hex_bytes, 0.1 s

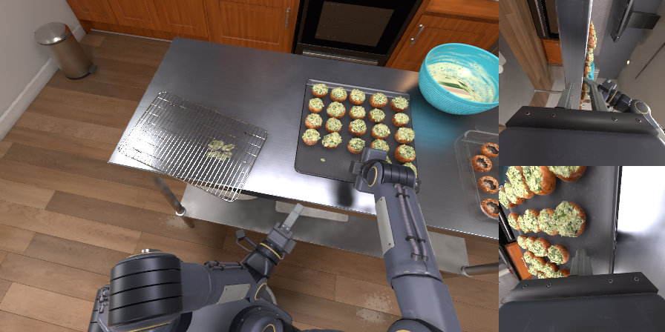R 320 655 346, 13 80 58, -17 60 -79, 0. L 135 678 215, 60 0 80, 0 -100 0, 31. Camera 676, 0 89 46, 100 0 0

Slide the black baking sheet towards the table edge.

7FE8C57788098037F6FF9801800800800800800B8A
